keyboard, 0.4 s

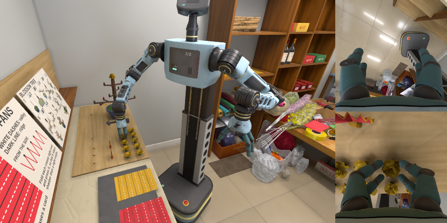R -295 704 972, 0 100 1, -36 -1 93, 32, tips 19 -24 131, 19 24 131, -19 24 131, -19 -24 131. L 295 465 586, 0 100 0, -76 0 65, 112, tips 19 66 131, 19 -66 131, -19 -66 131, -19 66 131. Base. Camera 751, 1 47 88, 100 -2 0

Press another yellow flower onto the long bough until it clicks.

R> f4 x12 thumb 0 4 0 index 0 -4 0 middle 0 -5 0 ring 0 4 0
